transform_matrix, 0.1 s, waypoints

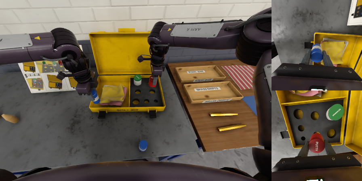R 582 -109 146, 0 0 -100, 100 1 0, 49. L 453 222 165, 0 0 -100, 100 -1 0, 37. Base. Head 0 52. Camera 133 1 609, 62 0 -79, 0 -100 0
right matrix: -0.013 1.000 -0.004 0.582 1.000 0.013 -0.001 -0.109 -0.001 -0.004 -1.000 0.146; gripper: 0.049
left matrix: 0.008 1.000 0.002 0.453 1.000 -0.008 0.002 0.222 0.002 0.002 -1.000 0.165; gripper: 0.037
base: 0.000 0.000 0.000
head: 0.000 0.899

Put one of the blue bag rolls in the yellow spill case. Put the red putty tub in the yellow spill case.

right matrix: 0.013 1.000 0.002 0.624 1.000 -0.013 -0.001 -0.114 -0.001 0.002 -1.000 0.139; gripper: 0.044
left matrix: -0.001 1.000 0.004 0.452 1.000 0.001 0.000 0.222 0.000 0.004 -1.000 0.165; gripper: 0.032
base: 0.000 -0.001 0.000
head: 0.005 0.897
